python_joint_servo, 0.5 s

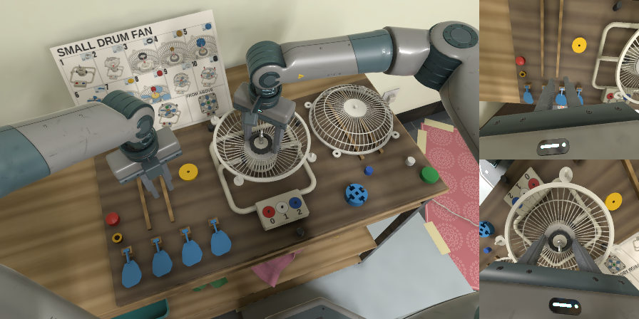R joints 95 13 -92 91 -86 89 -53, 600 23 117, 0 0 -100, 75 66 0, 69. L joints -44 140 34 116 115 -58 64, 539 289 150, 0 0 -100, 21 -98 0, 24. Torso joints 634. Base. Camera 149 220 849, 49 -15 -86, -33 -94 -2
right.servo_j([1.649, 0.220, -1.604, 1.591, -1.502, 1.551, -0.922])
right.gripper.move(0.069)
left.servo_j([-0.768, 2.449, 0.597, 2.016, 2.007, -1.015, 1.115])
left.gripper.move(0.024)
torso.move(0.634)
base.move(0.000, 0.000, 0.000)

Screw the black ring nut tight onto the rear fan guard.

right.servo_j([1.626, 0.222, -1.570, 1.590, -1.520, 1.578, -2.120])
left.servo_j([-0.767, 2.449, 0.596, 2.018, 2.003, -1.013, 1.118])
